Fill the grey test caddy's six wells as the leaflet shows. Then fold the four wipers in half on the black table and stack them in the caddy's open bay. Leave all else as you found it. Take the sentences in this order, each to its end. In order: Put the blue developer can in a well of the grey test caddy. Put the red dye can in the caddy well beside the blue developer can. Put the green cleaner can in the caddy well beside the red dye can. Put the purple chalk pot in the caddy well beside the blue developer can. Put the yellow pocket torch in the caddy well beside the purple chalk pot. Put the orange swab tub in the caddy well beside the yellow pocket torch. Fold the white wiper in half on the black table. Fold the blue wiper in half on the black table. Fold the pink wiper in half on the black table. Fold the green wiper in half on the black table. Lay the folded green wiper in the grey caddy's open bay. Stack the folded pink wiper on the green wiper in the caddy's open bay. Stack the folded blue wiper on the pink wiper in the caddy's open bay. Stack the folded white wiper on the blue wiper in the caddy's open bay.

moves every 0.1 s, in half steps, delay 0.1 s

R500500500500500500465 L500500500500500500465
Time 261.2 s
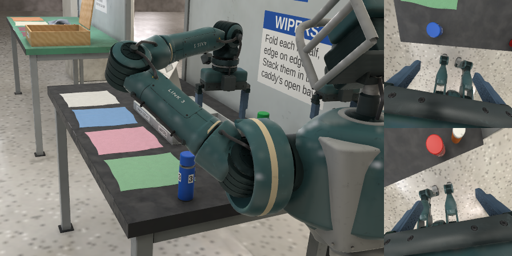C520 R603605542500600500596500527110e676561529 L522595522501600500596499528110e468551471

R499502503503500501500 L498504501503500501500
R496508506507502501500 L494512500505500502500
R493516514512504502500 L487524501512500502500
R489524520516508502500 L480534504517500504500
R486528525521508504500 L474542506520500507500
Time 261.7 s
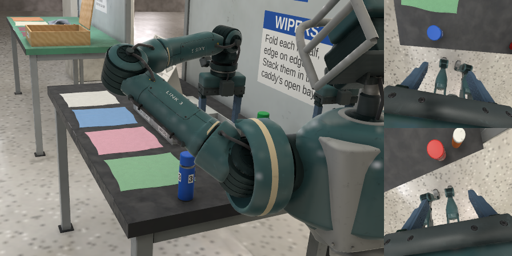C520 R602608545499600508597499524075e676561529 L520600523499600508596499528075e465553468

R485530528526508505500 L473546507523500508500
R486532529526510505500 L472548505525500509500
R486532529526510505500 L472548505527500508500
R486532529526510505500 L472548505525500507500e476524467
R486532529526510505500 L472548505525500507500
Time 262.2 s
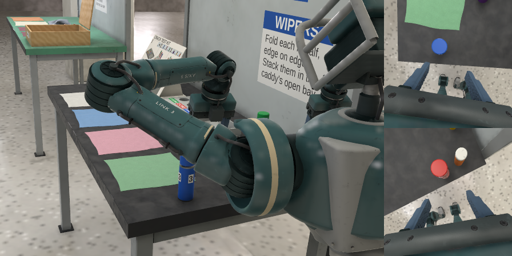C520 R598616553497595531599499515075e674563531 L512613524491595530596500528075e458560460

R485530528524510505500 L474544504525500507500
R486526525523508504500 L476542503522500506500
R489522522519506503500 L480534504517500506500
R493516516514506503500 L486524503512500504500
R497508508 L492512501507500501500
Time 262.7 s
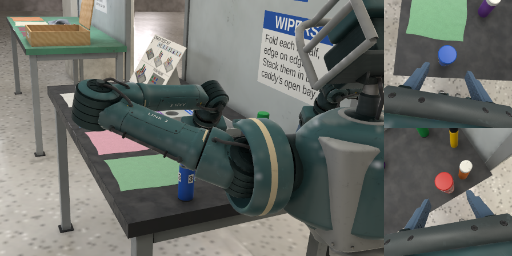C520 R595623558496588548600500508075e671565533 L506622525487588546596500528075e454567455

R499502503503500501500 L497504499503500501500
L500500500
hold
R500500500500500500493 L500500500500500500493
R501504502 L499504503
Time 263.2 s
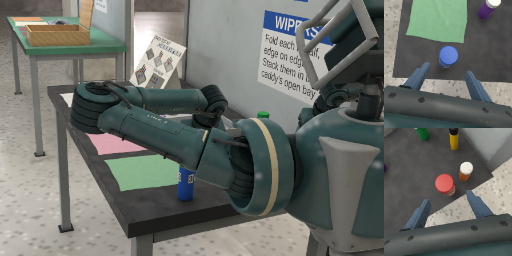C520 R594623559496587550600500508072e671566534 L506623525486587548596500528071e454568454

R500510506 L498510505
R499520513 L498518512
R497528519e493506505 L496528517
R498536522 L493536520
R497538525 L494538522
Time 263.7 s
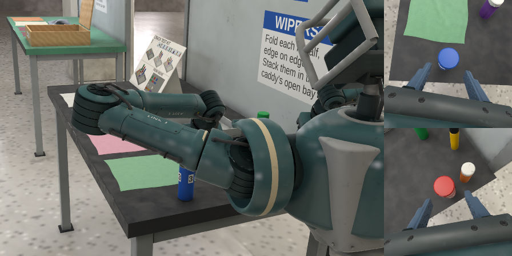C520 R594629563496587550600500508068e670568535 L505629529486587548596500528068e454570456

R497542525 L495540524
R497542525 L495540524e503508518
R497538525 L492538523
R497536525 L494536522
R498530520 L496530517
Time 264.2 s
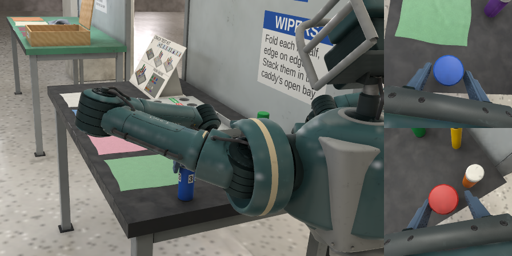C520 R593640570496587550600500508068e668574537 L503640535486587548596500528068e455574462

R499520513 L496520512
R500510504 L499510507
R499504503
hold
hold
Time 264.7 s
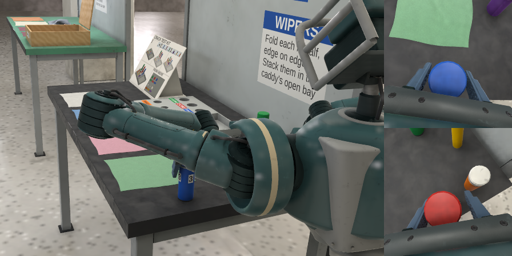C520 R593643572496587550600500508068e667575538 L503643537486587548596500528068e455575463

R500498500500500500495 L500500500500500500495
hold
R500500500500500500495
L500500500500500500495
R500500500500500500495
